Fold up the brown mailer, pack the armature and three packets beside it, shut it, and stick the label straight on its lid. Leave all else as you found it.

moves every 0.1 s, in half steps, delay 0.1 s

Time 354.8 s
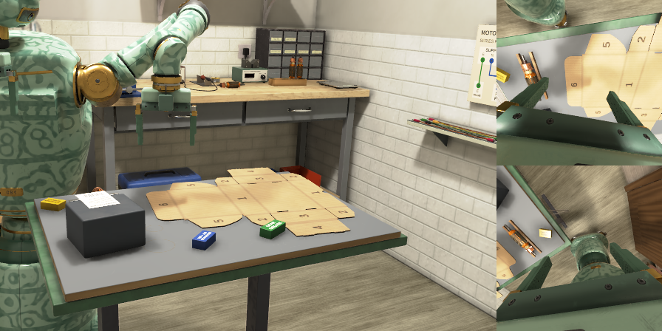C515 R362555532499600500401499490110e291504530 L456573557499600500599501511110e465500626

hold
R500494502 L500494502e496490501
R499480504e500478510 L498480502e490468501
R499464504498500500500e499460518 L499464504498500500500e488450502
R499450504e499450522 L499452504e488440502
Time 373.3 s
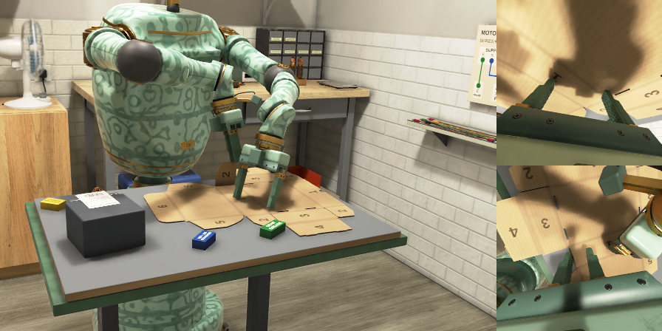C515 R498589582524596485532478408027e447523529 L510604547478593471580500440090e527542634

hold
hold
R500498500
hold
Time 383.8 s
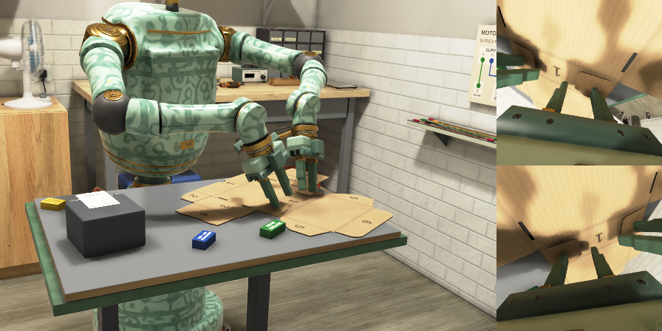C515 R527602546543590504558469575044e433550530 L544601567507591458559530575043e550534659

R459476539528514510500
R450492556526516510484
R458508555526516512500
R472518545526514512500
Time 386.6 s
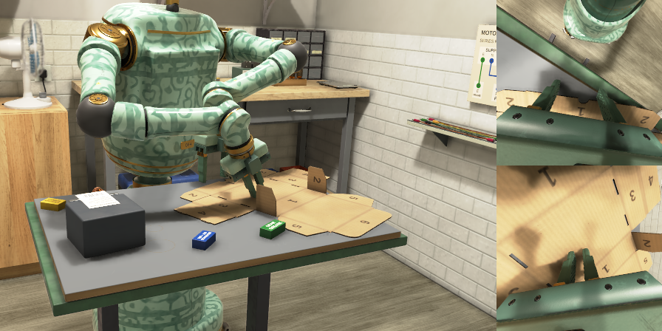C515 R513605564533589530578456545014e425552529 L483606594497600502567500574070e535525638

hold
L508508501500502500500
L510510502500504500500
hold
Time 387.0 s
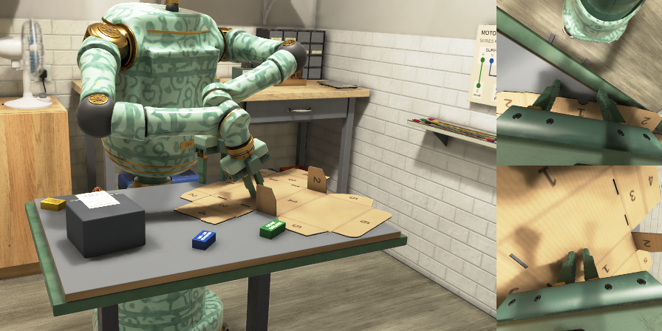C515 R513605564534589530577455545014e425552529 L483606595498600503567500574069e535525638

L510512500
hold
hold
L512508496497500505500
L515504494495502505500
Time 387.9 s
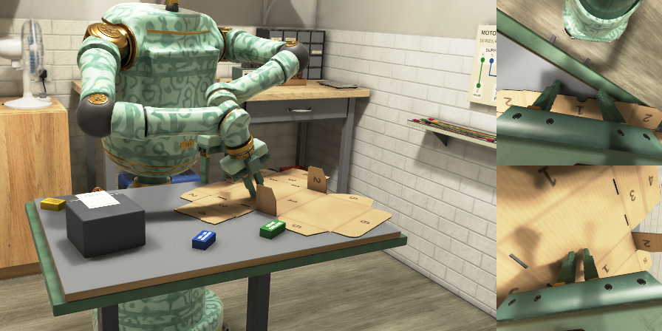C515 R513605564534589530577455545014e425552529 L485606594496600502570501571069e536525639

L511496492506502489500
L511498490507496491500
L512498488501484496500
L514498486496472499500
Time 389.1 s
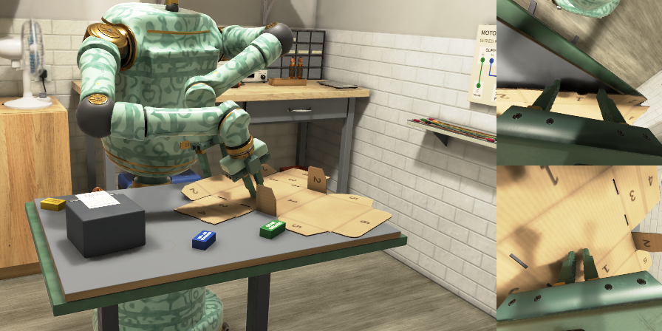C515 R513605564534589530577455545014e425552529 L488599592526596503565480573069e524512630

L548480472500532500500
L555486475499532504512
L564496482500530510500
L567508486498528514507
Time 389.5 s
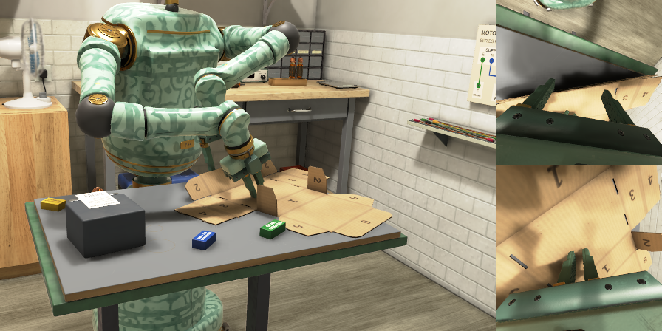C515 R513605564534589530577455545014e425552529 L495594588524597499583480552089e530512634

L563522490500528514500
L555536492502528516500
L541544492503528518500
L529548490505526519500
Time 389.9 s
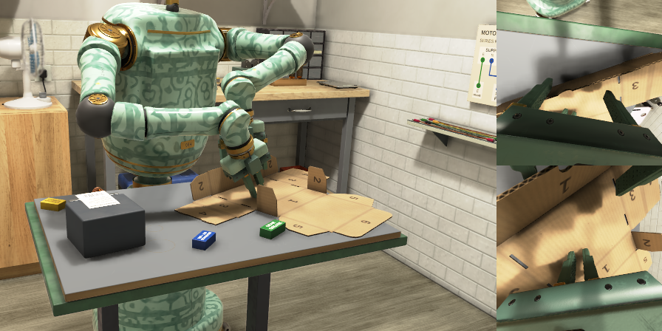C515 R513605564534589530577455545014e425552529 L506598586511599496594491532097e541521644

L519550489507524519500
R501528504 L511548490504520516500
R502502498500500500500 L502502498500500500500
hold
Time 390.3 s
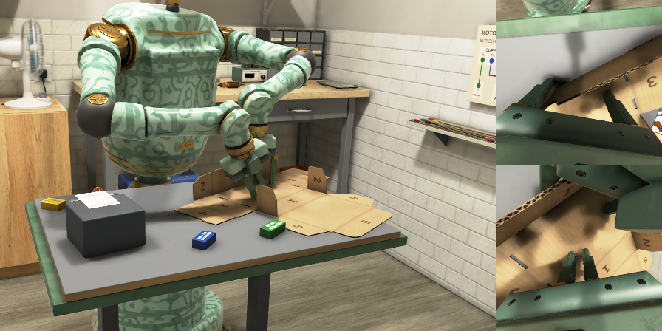C515 R513605564534589530577455545015e425552529 L509605585500600498599501517096e543530646

hold
hold
hold
L502504500
L502512500499498508500
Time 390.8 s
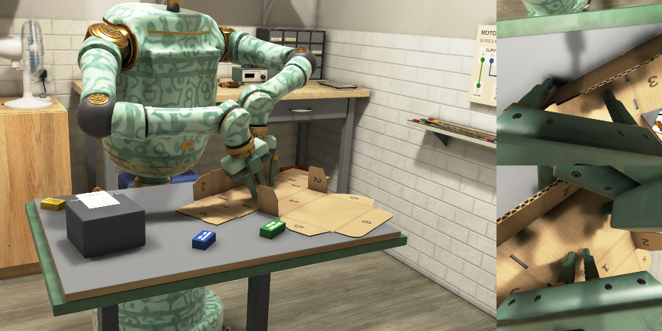C515 R514604563534589530577455545016e425552528 L509605585500600498599501516097e543530646

R500500500 L502522500498498512500
R500472500 L502524500
R499442496500502502500 L502524500499500508500
R500440484501514506500
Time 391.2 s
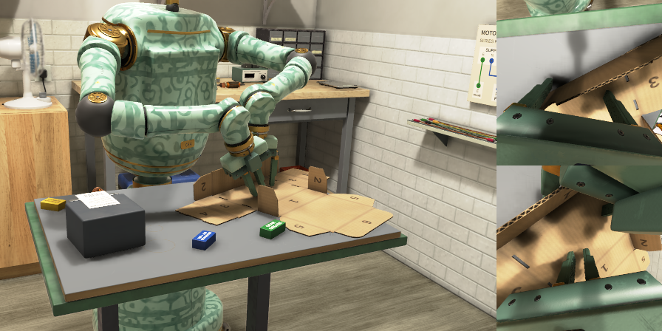C515 R513601564534589530577455545016e425551528 L509605585498600498599503517096e543531647

R498454472500528510500
R498464462498534512500
R498468460498534512540
R498472462500534512540
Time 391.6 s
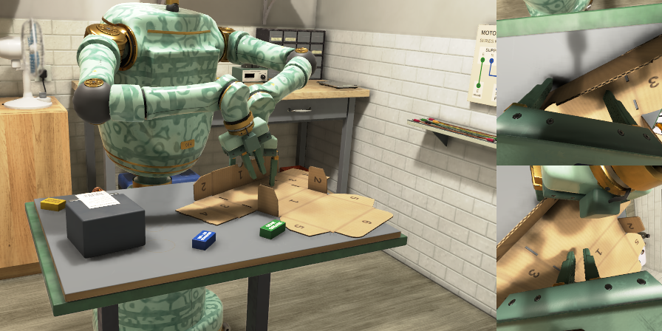C515 R512590558534591523587460531016e425543525 L509605585498600498599502517096e543531647

R501478464500534510540
R503486467498534510540
R503490467498536512540
R508494462498536512524
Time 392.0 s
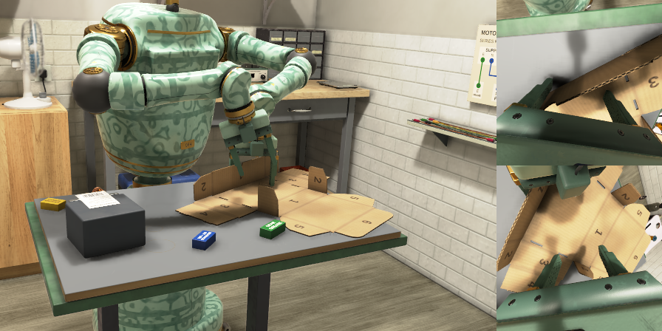C515 R512585551531594514595468507086e426537524 L509605585498600498599502517096e543531647

R513498455498534512500
R521502452498534512500
R523510454498534510500
R521524462500534510500
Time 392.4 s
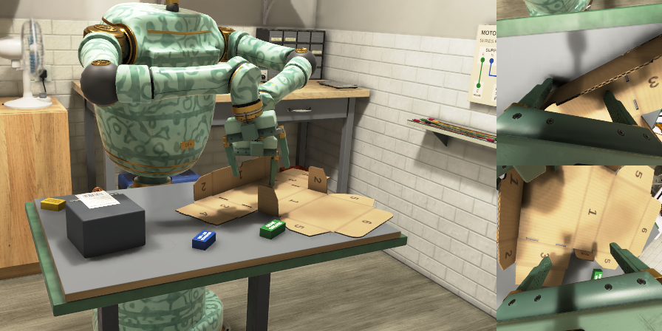C515 R514584542524597505595477481110e431534524 L509605585498600498599502517096e543531647

R516536471500534510500
R510546484498534512500
R503552495498534512500
R498554500498534510500
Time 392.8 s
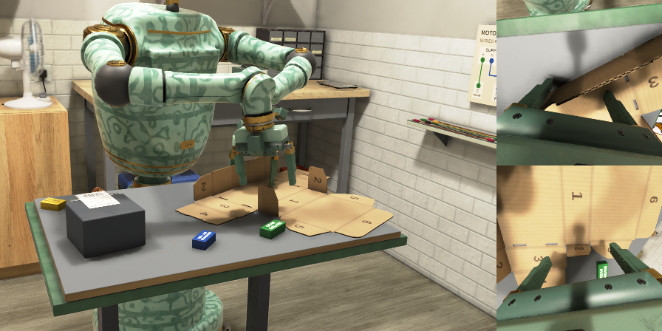C515 R517591536516599498589485457110e437534526 L509605585498600498599502517096e543531647

R498552500498532510500
R500540502499520506500
R502526500
R502512498
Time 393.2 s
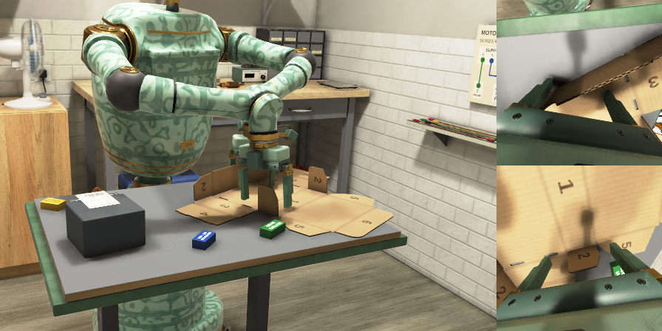C515 R517601536508599494578490438110e441538529 L509605585498600498599502517096e543531647

hold
hold
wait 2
R504504497
hold
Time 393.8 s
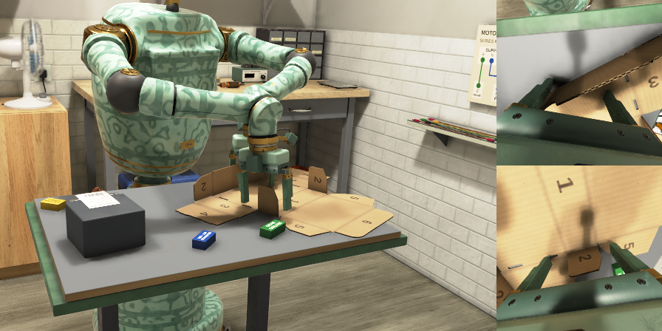C515 R517602536509599494578490438110e441538529 L509605585498600498599502517096e543531647

hold
hold
R484494513500500502500 L500522500505500517500
R467482525503500504500 L500518500508500523500
R463464526507498509500 L500520500505500519500
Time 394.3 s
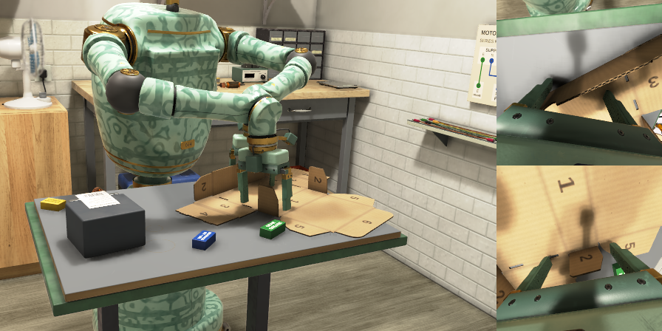C515 R515602537508599494578490438110e440538528 L509605585496600500598504517096e543531647

R465450525510498515500
R457452535515500520500
R449462540517500522500
R446484543513500516500
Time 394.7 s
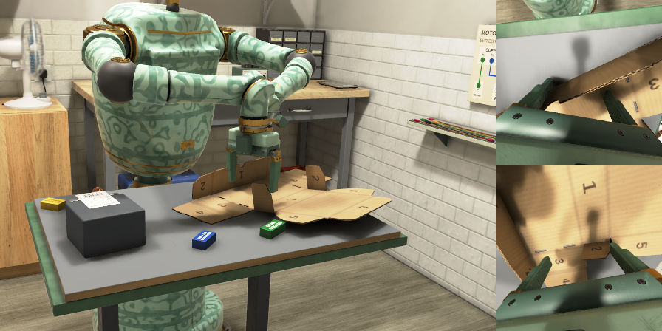C515 R507592543500600501579500438110e437531526 L509604585493600502598507517095e543531647

R448504542508500511500
R453522535505500507500
R463536526503500504500
R478546515495500495500
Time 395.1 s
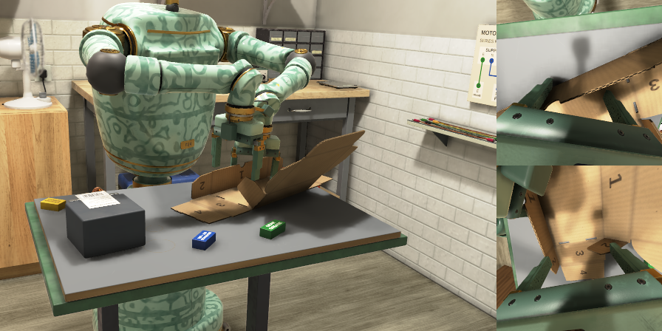C515 R497588552496600504579506438110e432528524 L509604585492600502598507517096e543531647

R489552506490500487494
R494548499497500494500
R497550496
hold
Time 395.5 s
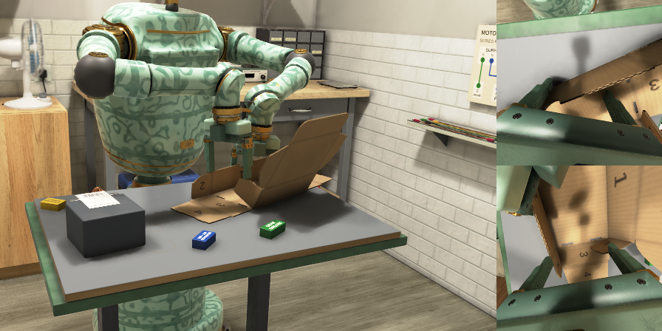C515 R494590554505600497579494439103e427530523 L509604585492600501598507517096e543532647

hold
hold
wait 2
R499510494503508506507
R501478492505512507500
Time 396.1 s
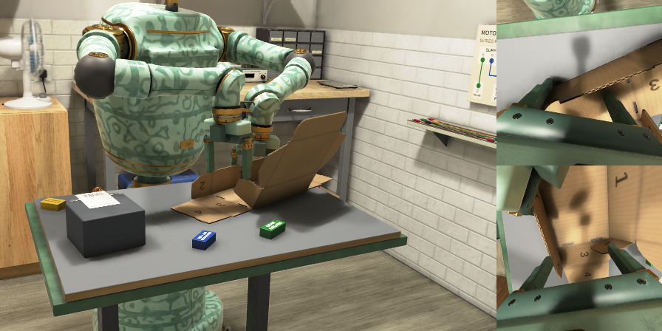C515 R494590554505600497579494439103e427531523 L509604585493600501598507517096e543532647

R528472471505508507500
R552486454505504505500
R554516455
R539534466
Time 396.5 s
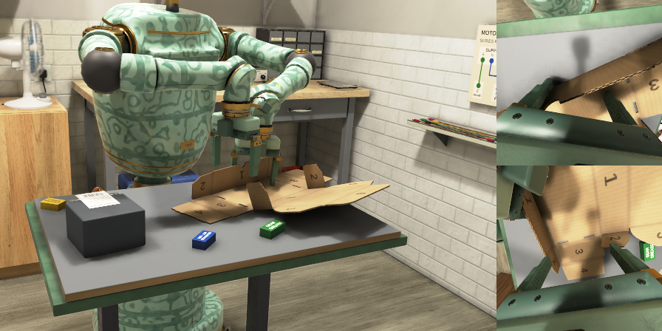C515 R499586549500600500575500434110e432528524 L510604585493600501598507517096e543531647

R521526481
hold
R500512500
R500512500
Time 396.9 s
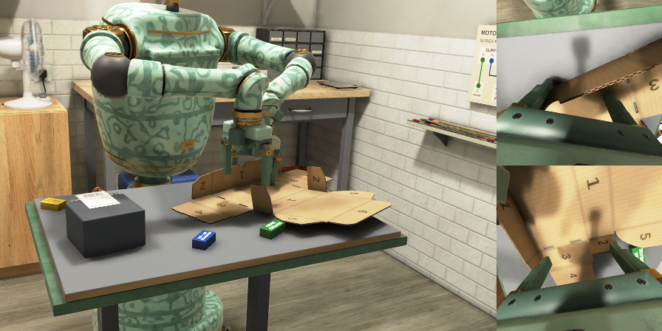C515 R504590544501600500575499433110e435530525 L510604585493600501598507517096e543531647

hold
hold
R509494495502498502500
R518482485500498500500
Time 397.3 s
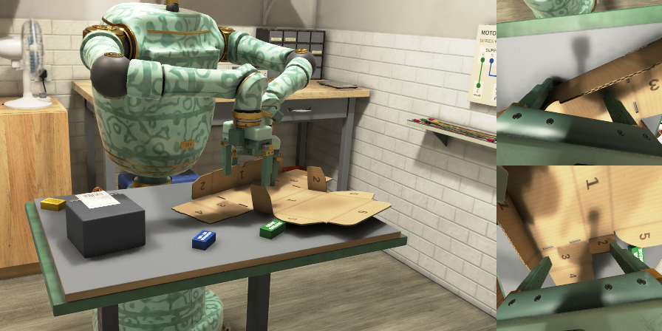C515 R504590544501600499575498433110e435530525 L510604585493600501598507517096e543531647

R530500473
R532530471498500498500
R518546485
R498544502
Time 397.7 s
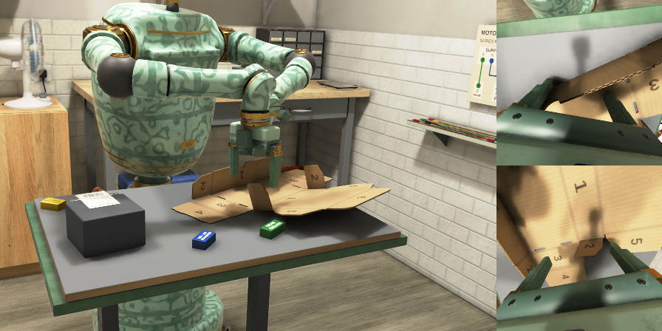C515 R510590539502600498575497434110e438531526 L510604585493600501598507517096e543531647

R482518515502500502500
R471488525507500505500
R463472534510500511500
R455470539513498516500
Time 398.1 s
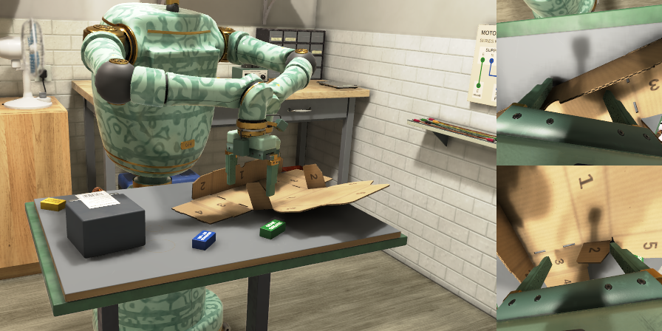C515 R505593543500600501575501434110e435531525 L510604585493600502598507517096e543531647

R452484542515498516500
R454500541512500512500
R459512537507500509500
R466518529
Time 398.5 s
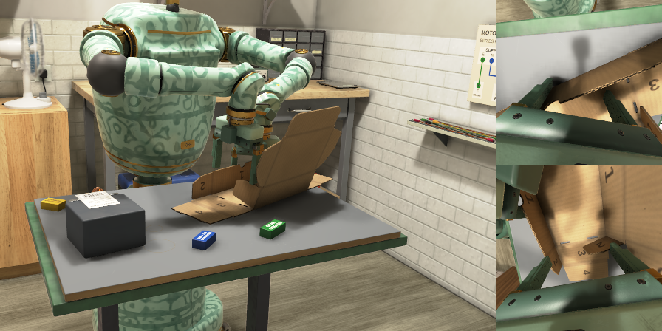C515 R495589552491599508575512435110e432529524 L510604585493600501598507517096e543531647

R480518517
R491514507
hold
hold
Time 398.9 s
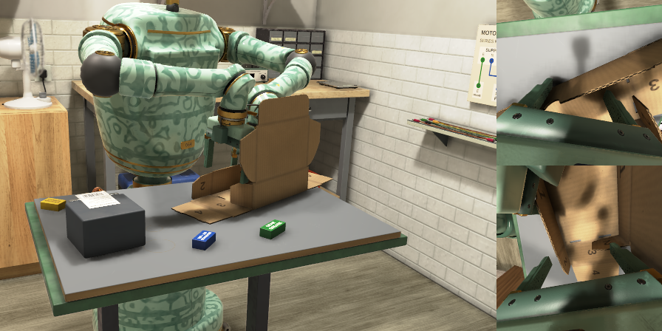C515 R492590555492599508575511435110e430529523 L510604585493600501598507517096e543531647

R499518504498500498500
R501528504490502489494
R502532502488500486500
R502534500490500489500 L498516500501502510500
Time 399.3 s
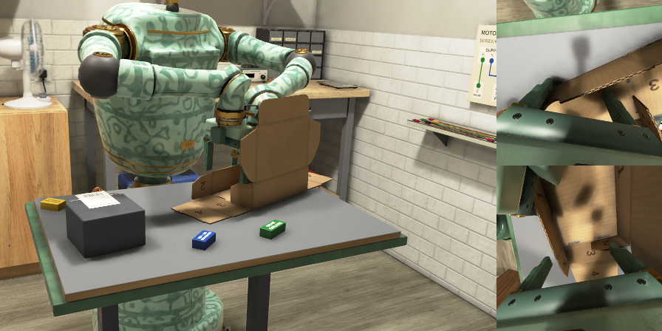C515 R492592555498600502575503434105e429530523 L510604585493600501598507517096e543531647

R500530500497500496500 L493480497499508504500
R500524500 L491436493496514499500
R498522500 L499408504496512499500
L508414525498504500460
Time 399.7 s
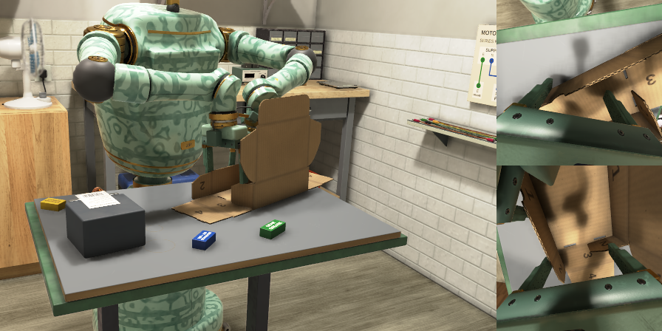C515 R493593555507600494574491434104e426532523 L509598584494600500599506511096e543527646

L522446551500496500460
L531478572502492500460
L535496584502490500460
L535504586502490498461
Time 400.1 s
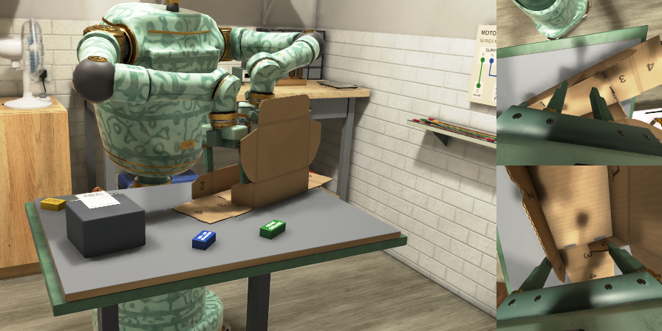C515 R493593555507600495574491434105e426532523 L512585595496600499599504512039e550517656

L538508587502490498500
L535516582504490497500
L527544557503490495500
L520566525501490496500
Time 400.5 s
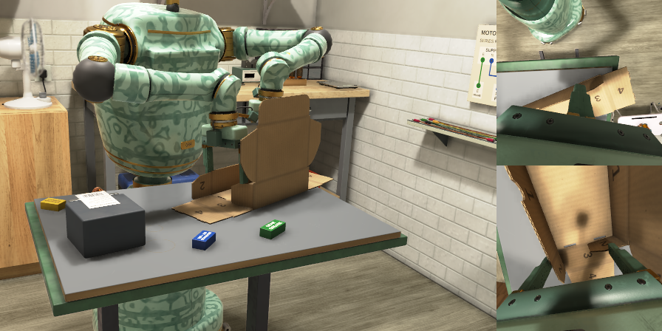C515 R493593555507600494574491434105e426532523 L519586614498600499598503519000e557515674

L531548491502480500500
L545518465502470500500
L541502449500466500500
L528496441500466500500
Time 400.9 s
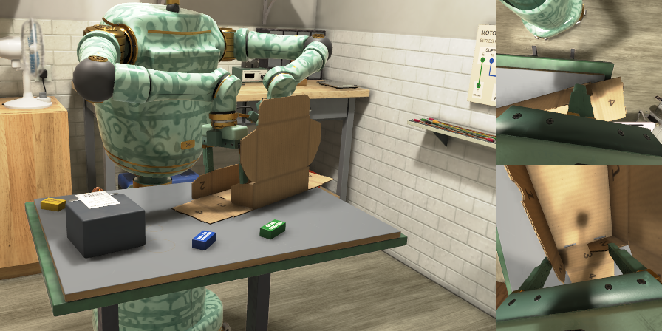C515 R493593555507600494574491434104e426532523 L526596613499600500594501534000e558521675

L507494436500466500500
L486492437500464500500
L467494444498464498500
L453498455498466498500
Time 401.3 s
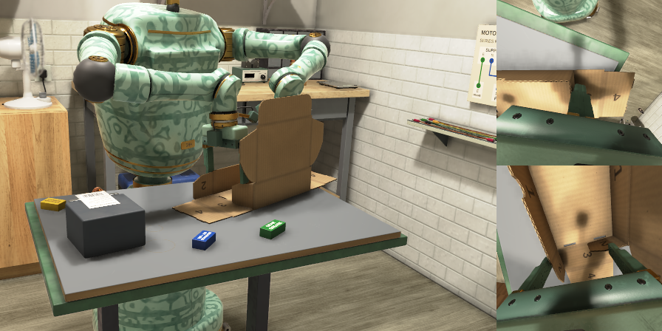C515 R493593555507600494574491433105e426532523 L528594601499600500581501558000e554519664

L442502466498470500500
L442506480500476502500
L464506491500488502500
L491500497
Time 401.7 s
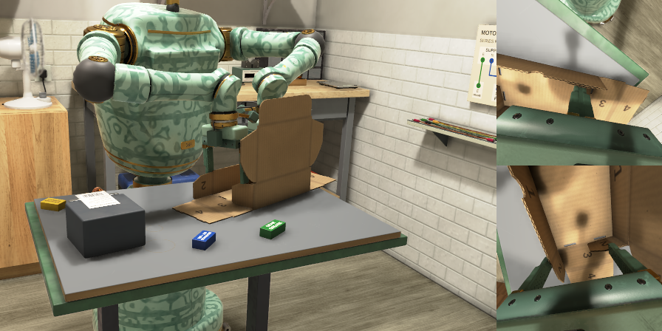C515 R493593555507600494575491434106e426532523 L517595593500600500566500575000e549517654

L520476499
L545454501498500500500
L571456514495500495500
L590472531490500487530
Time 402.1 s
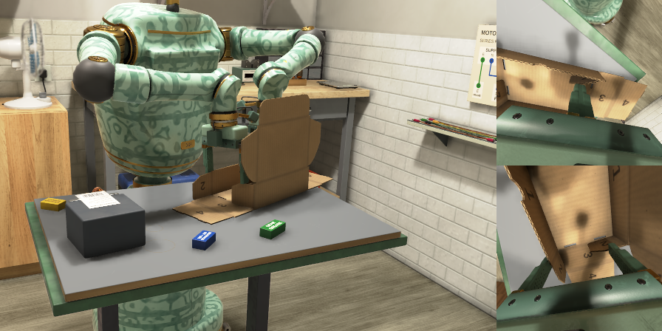C515 R493593555507600494575491435105e426532523 L520589593500600499565501576000e550514656

L597488540487500484500
L595502542488500486500
L593512542488500486500
L594518544487500484500
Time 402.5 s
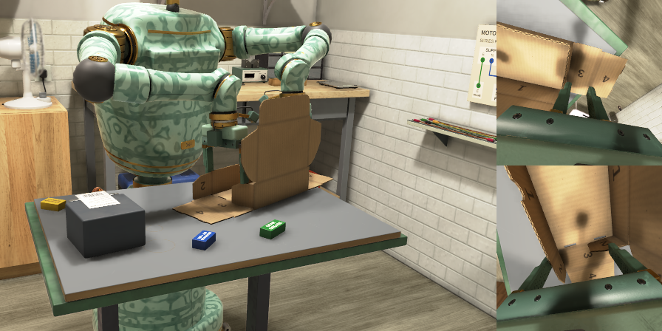C515 R493593555507600494575491434105e426532523 L540586601510599490565501576030e557512672

L592522547487500484500
L590528547489500483500
L582540548489500483500
L570550546488500486500
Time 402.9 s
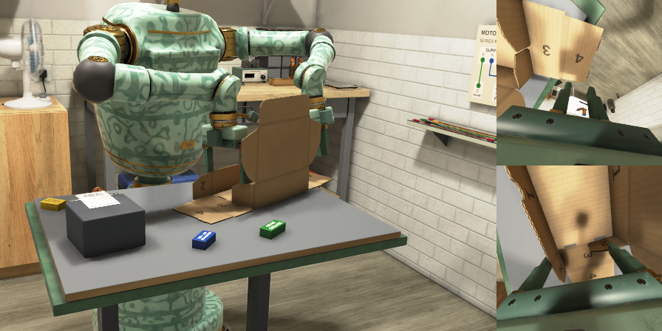C515 R493593555507600494575491434105e426532523 L560590611521596480565501576030e561517690

L541554528493500491500
L513550508
R496522501507500507500 L502540498
L500530498
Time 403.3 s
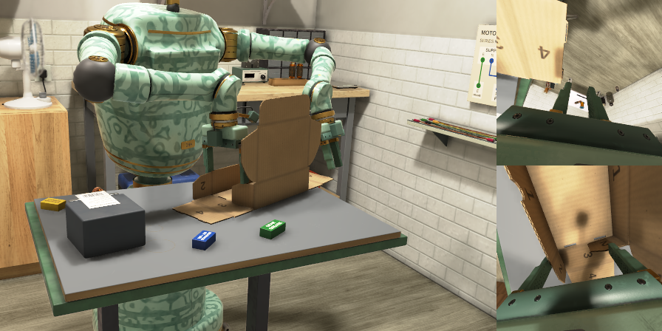C515 R493593555507600494575491434105e426532523 L570602618528593475565501576030e561526698

L500518498
hold
hold
hold
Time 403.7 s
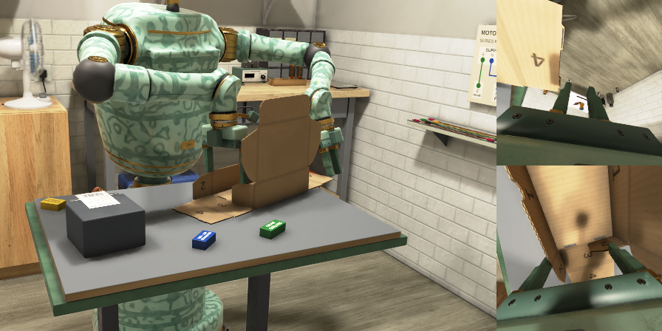C515 R493593555507600495575491434105e426532523 L569605618528593475565501576030e561528698

hold
hold
L501502496
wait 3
R496524501 L499500490
R496526501 L494500485
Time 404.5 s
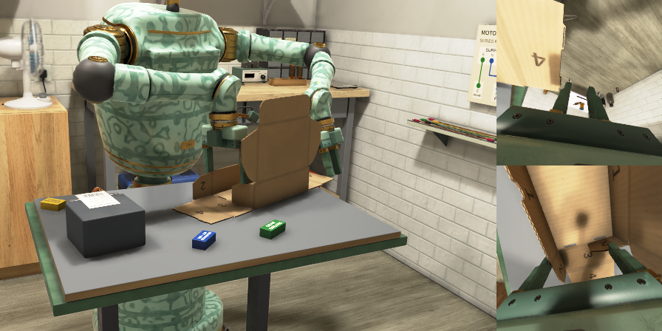C515 R493593555507600495575491434105e426532523 L570606618528593475565501576030e561528698

R496528501 L491502483
L492502485
L492500489496500503500
L492496489491500507500
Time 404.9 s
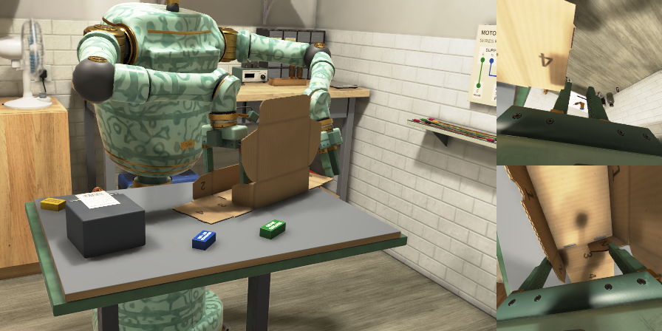C515 R493594555508600494575490434105e426532523 L568606615528593476565500576028e560528695

L492488487482502517500
L490482485477502522500
L485476484479502519500
L483472478484502513500
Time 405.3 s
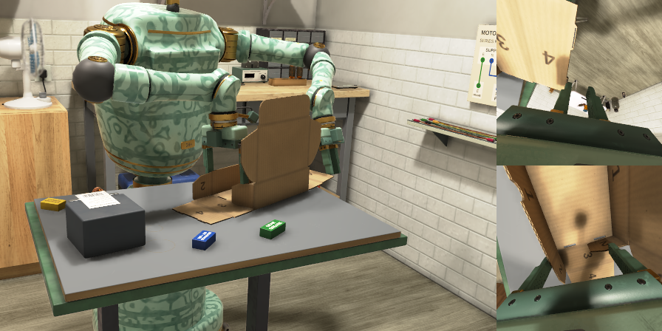C515 R493594554508599494574490434105e426532523 L568603615520592466564514575028e560529701

L478470473491500507500
R497526505 L473474468497500505505
L466488465
L463502467
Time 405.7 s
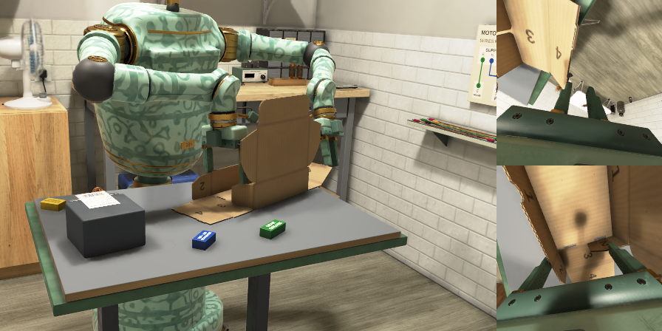C515 R493594554508599493574489433105e426532523 L565596611516590460563522574030e560527702

L481506481
hold
hold
L493512495
